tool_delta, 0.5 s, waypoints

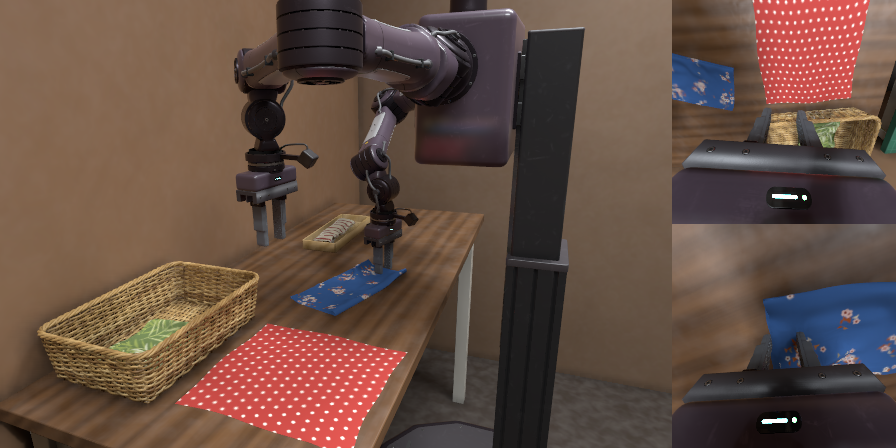R 112 476 1193, 0 100 -1, -62 0 -78, 35. L -124 268 834, 0 100 0, -55 0 -84, 36. Base. Camera 489, -1 29 96, 100 3 0

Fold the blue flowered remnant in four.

R500506502501500500486 L500500500500500500500 B500500500
